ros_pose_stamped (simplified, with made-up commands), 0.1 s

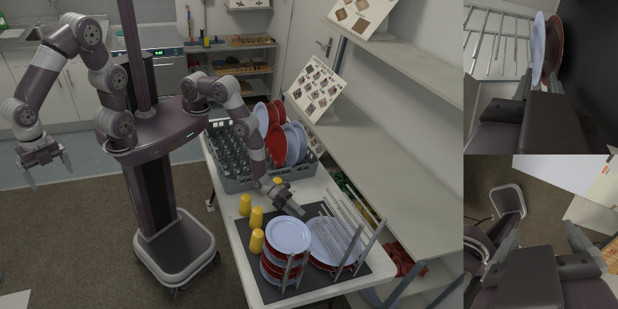R 128 -446 439, 0 -1 -100, 0 -100 1, 94. L 634 238 96, 97 -1 -23, -23 2 -97, 35. Base. Camera 955 -538 1083, -52 56 -65, 72 70 3
right_pose: {position: {x: 0.1276, y: -0.4463, z: 0.4391}, orientation: {x: 1.000, y: 0.000, z: -0.001, w: 0.003}}
right_gripper: {position: 0.0940}
left_pose: {position: {x: 0.6338, y: 0.2377, z: 0.0958}, orientation: {x: -0.547, y: 0.561, z: -0.436, w: 0.442}}
left_gripper: {position: 0.0352}
base: {forward: 0.0000, left: 0.0000, turn_left: 0.000}

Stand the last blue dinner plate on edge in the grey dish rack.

right_pose: {position: {x: 0.1273, y: -0.4461, z: 0.4391}, orientation: {x: 1.000, y: 0.000, z: -0.001, w: 0.003}}
left_pose: {position: {x: 0.6345, y: 0.2363, z: 0.0906}, orientation: {x: -0.555, y: 0.551, z: -0.439, w: 0.442}}
base: {forward: 0.0000, left: -0.0001, turn_left: 0.000}
